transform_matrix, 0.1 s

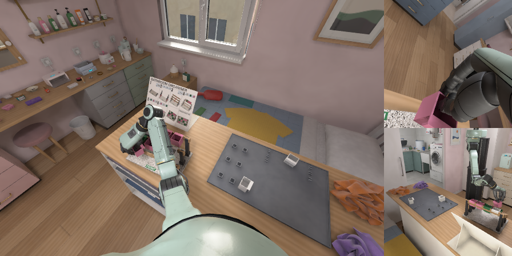R 432 487 175, 8 29 -95, -87 49 8, 0, tips 19 46 148, 30 63 150, 9 64 149, -13 52 67. Base. Camera 105 29 845, 64 24 -73, 35 -94 0
matrix: -0.491 -0.867 0.082 0.432 -0.821 0.492 0.290 0.487 -0.292 0.075 -0.954 0.175; gripper: 0.000; thumb: 0.019 0.046 0.148; index: 0.030 0.063 0.150; middle: 0.009 0.064 0.149; ring: -0.013 0.052 0.067
base: 0.000 0.000 0.000

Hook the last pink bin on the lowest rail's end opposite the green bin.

matrix: -0.367 -0.930 0.025 0.433 -0.892 0.359 0.273 0.502 -0.263 0.078 -0.962 0.163; thumb: 0.020 0.058 0.144; index: 0.029 0.057 0.148; middle: 0.008 0.060 0.147
